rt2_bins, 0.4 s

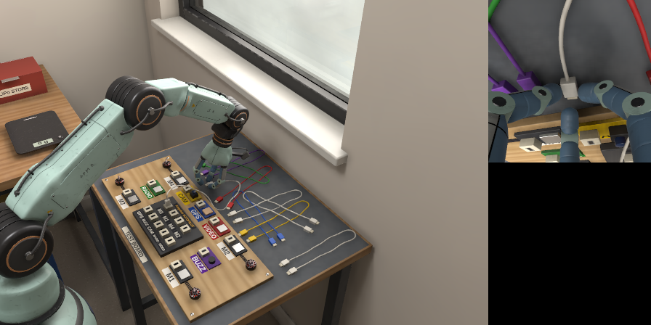R 542 -15 17, -25 21 -95, -92 -37 16, 19, tips 0 -17 146, 15 9 146, -16 9 147. Base. Camera -279 -744 934, 64 46 -61, 58 -81 0

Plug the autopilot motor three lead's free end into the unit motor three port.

0 131 125 128 125 125 128 214 128 126 129 129 128 129 128 128 128 128 128 128
